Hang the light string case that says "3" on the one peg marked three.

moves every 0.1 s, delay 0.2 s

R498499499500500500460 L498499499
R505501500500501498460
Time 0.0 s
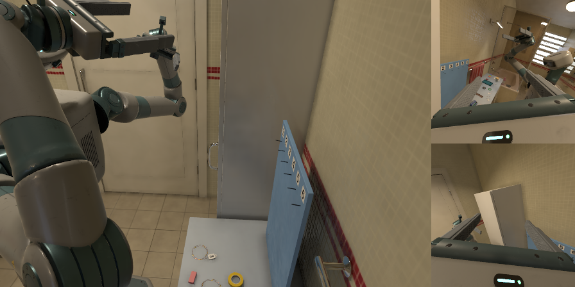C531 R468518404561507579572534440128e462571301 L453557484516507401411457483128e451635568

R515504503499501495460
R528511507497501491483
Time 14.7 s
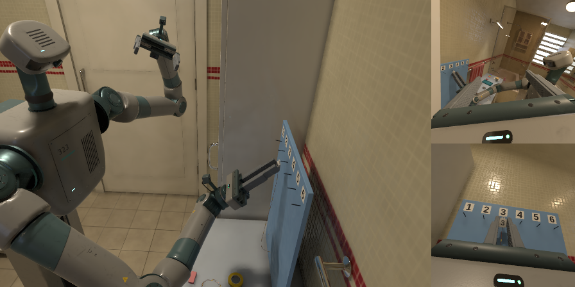C531 R548614418574433497495500400021e462662343 L453557484516507401412457483128e450634568

hold
hold
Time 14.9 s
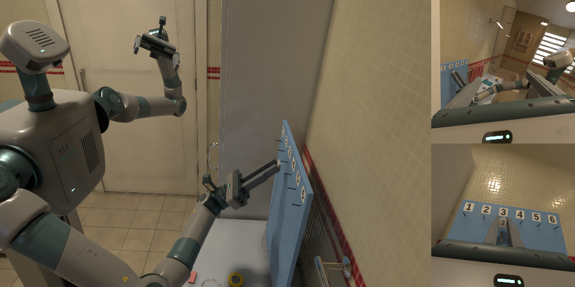C531 R548614418574433497495500400021e462662343 L453557484516507401412457483128e450634568

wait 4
R499499499
R500499499
R501499499
R502499499
R502499499
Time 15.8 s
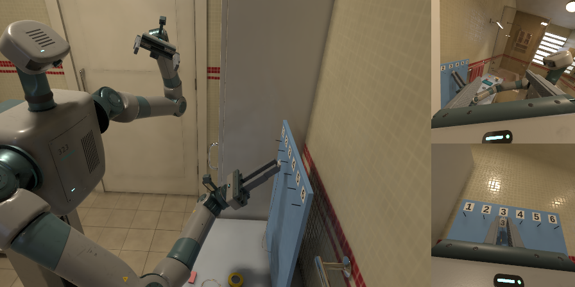C531 R548614418574433497495500400021e462662343 L453557484516507401412457483128e450634568

R502500499
R503500499
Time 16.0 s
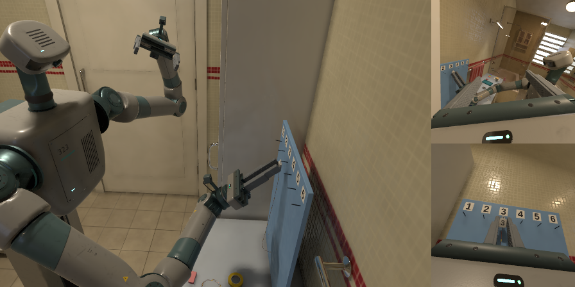C531 R549615418574433497495500400021e462662343 L453557484516507401412457483128e450634568

R504500499
R504499499
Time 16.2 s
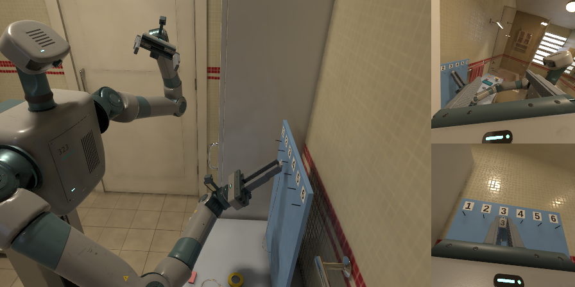C531 R550615418574433497495500400021e462662343 L453557484516507401412457483128e450634568

R504500499
R503500498
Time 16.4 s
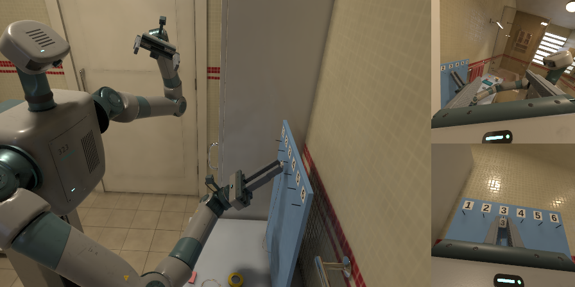C531 R551615418574433497495500400021e462662344 L453557484516507401412457483128e450634568

R502500498
R501499499
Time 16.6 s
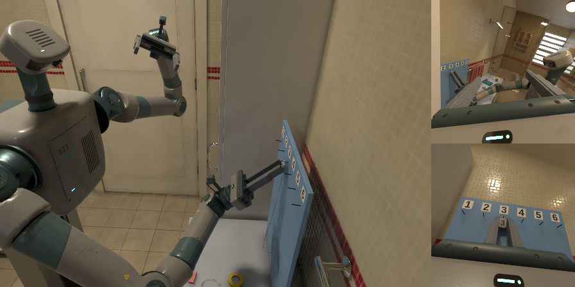C531 R552615418574433497495500400021e463662344 L453557484516507401412457483128e450634568

hold
hold
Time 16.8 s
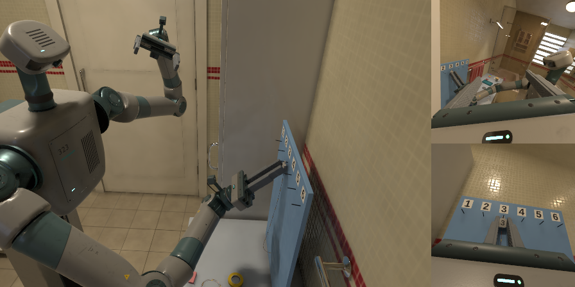C531 R552615418574433497495500400021e463661344 L453557484516507401412457483128e450634568

hold
R498499499500500500529
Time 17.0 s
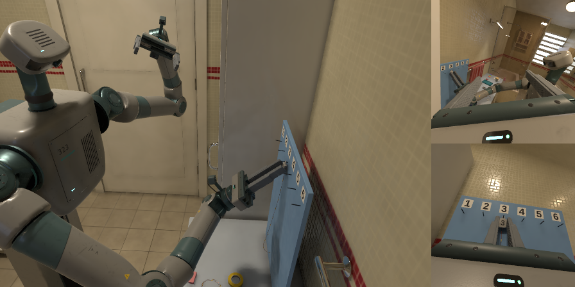C531 R552615418574433497495500400021e463661344 L453557484516507401412457483128e450634568

hold
hold
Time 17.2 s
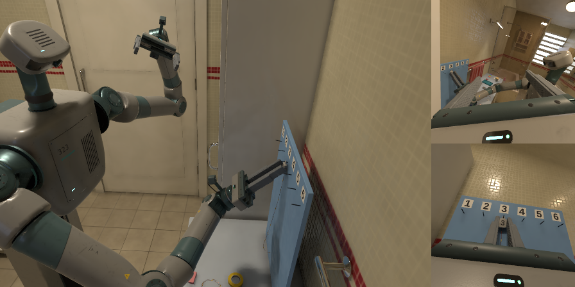C531 R552615418574433497495500400035e463661344 L453557484516507401412457483128e450634568

hold
hold
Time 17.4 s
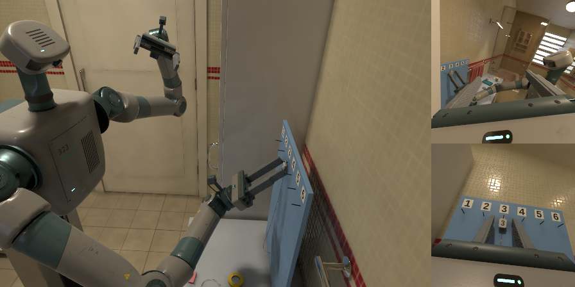C531 R552615418574433497495500400050e463661344 L453557484516507401412457483128e450634568

hold
R498500499
R493501499
R487504499
R475509500e492509496
R464515501e487515494
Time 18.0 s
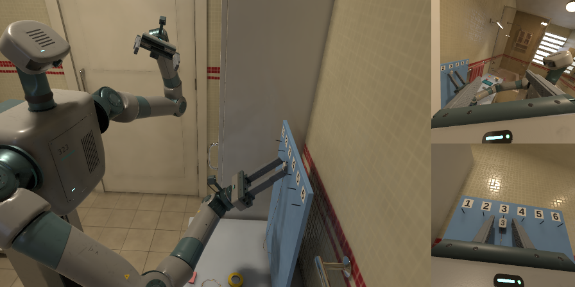C531 R551616418574433497495500400050e462662344 L453557484516507401412457483128e450634568

R452520502e481520493
R446523502e477524493
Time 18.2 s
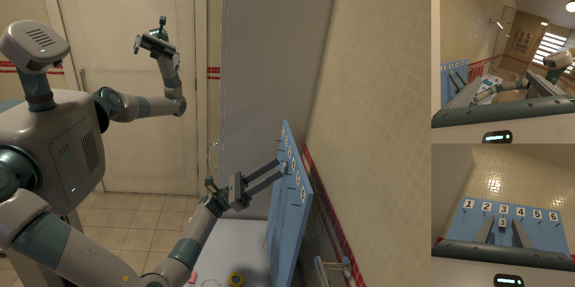C531 R547618418574433497495499400050e460664342 L453557484516507401412457483128e450634568

R445522502
R450520502
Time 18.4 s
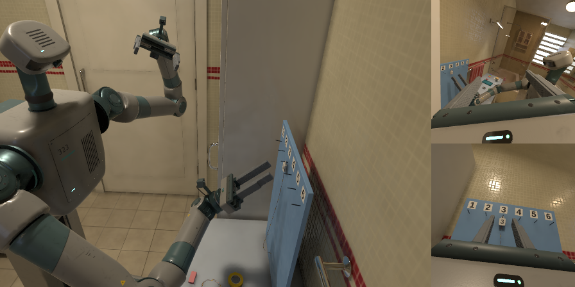C531 R539621418575433497495499400050e456669341 L453557484516507401412457483128e450634568

R460516501
R471512500
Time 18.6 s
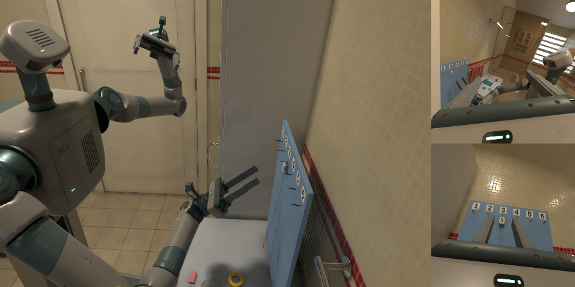C531 R530625419575434497495499400050e452673340 L453557484516507401412457483128e450634568

R483506500
hold
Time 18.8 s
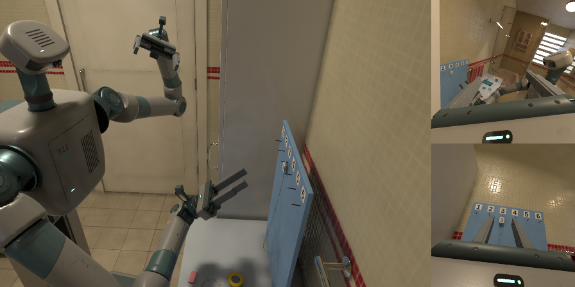C531 R524628419575434497495500400050e450675339 L453557484516507401412457483128e450634568

hold
hold
